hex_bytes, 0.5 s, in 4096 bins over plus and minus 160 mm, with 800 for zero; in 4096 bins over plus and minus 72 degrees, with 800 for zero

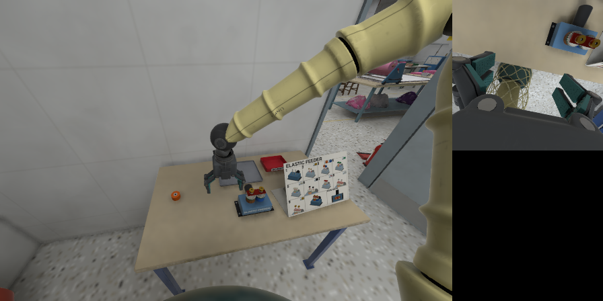R -7 470 401, 0 100 -1, 99 0 12, 112. Camera 782, 0 59 81, 100 0 0

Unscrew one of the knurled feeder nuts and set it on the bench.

AF6CC2AD18007F3EA8000
